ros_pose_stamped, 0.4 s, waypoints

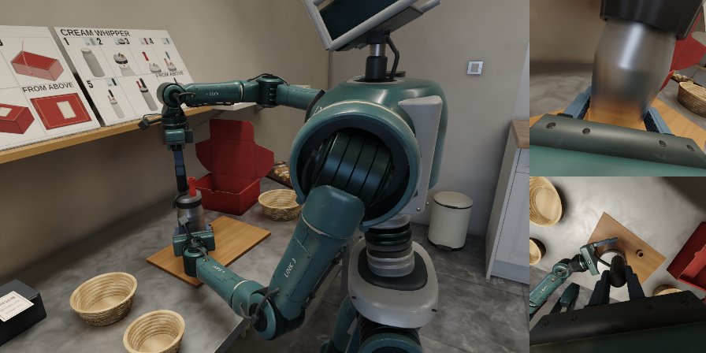R 541 -118 278, -1 0 -100, 47 -88 0, 26. L 528 -124 82, 52 -85 -10, -85 -52 1, 77. Base. Camera 25 696 598, 29 -89 -35, -95 -30 -3
right_pose: {position: {x: 0.5410, y: -0.1183, z: 0.2785}, orientation: {x: 0.970, y: 0.244, z: -0.004, w: 0.001}}
right_gripper: {position: 0.0263}
left_pose: {position: {x: 0.5277, y: -0.1237, z: 0.0816}, orientation: {x: 0.649, y: -0.360, z: 0.583, w: 0.330}}
left_gripper: {position: 0.0773}
base: {forward: 0.0000, left: 0.0000, turn_left: 0.000}

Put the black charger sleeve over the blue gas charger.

right_pose: {position: {x: 0.5409, y: -0.1178, z: 0.2774}, orientation: {x: 0.973, y: -0.231, z: -0.001, w: 0.004}}
right_gripper: {position: 0.0164}
left_pose: {position: {x: 0.5276, y: -0.1234, z: 0.0829}, orientation: {x: 0.648, y: -0.358, z: 0.584, w: 0.333}}
left_gripper: {position: 0.0636}
base: {forward: -0.0003, left: -0.0001, turn_left: 0.000}
